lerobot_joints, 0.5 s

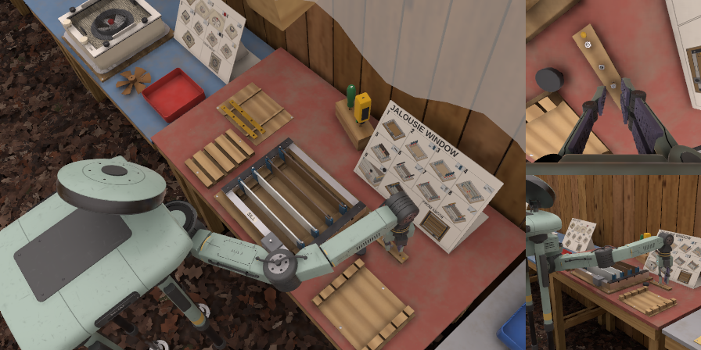R joints 72 103 -87 60 -81 99 -71, 711 -424 49, 0 0 -100, 87 -49 0, 23. Torso joints 585. Base. Camera 140 -767 1520, 25 47 -85, 77 -63 -12
{"j1.pos": 72.0, "j2.pos": 102.5, "j3.pos": -86.8, "j4.pos": 60.3, "j5.pos": -80.8, "j6.pos": 98.7, "j7.pos": -71.2, "grip.pos": 19, "t1.pos": 584.8, "forward.pos": 0.0, "left.pos": 0.0, "turn_left.pos": 0.0}

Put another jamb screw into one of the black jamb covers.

{"j1.pos": 72.4, "j2.pos": 101.6, "j3.pos": -87.2, "j4.pos": 61.2, "j5.pos": -81.2, "j6.pos": 97.7, "j7.pos": -70.8, "grip.pos": 19, "t1.pos": 584.9, "forward.pos": 0.0, "left.pos": 0.0, "turn_left.pos": 0.0}
